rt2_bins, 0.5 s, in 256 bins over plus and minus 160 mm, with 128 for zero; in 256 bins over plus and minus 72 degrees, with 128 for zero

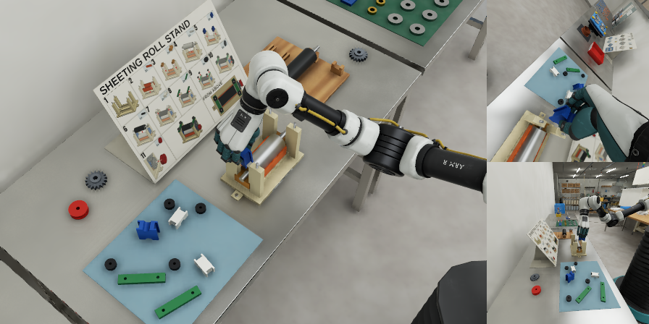R 524 -455 197, -2 -20 -98, 67 72 -16, 19, tips 16 30 124, 21 65 125, 4 64 125, -12 63 122, -28 63 109. Base. Camera 546 295 1233, -2 -57 -82, -100 4 0

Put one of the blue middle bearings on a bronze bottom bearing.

0 125 116 108 128 130 136 244 128 128 128 128 128 128 128 128 128 128 128 128 128 128 128 128 128 128
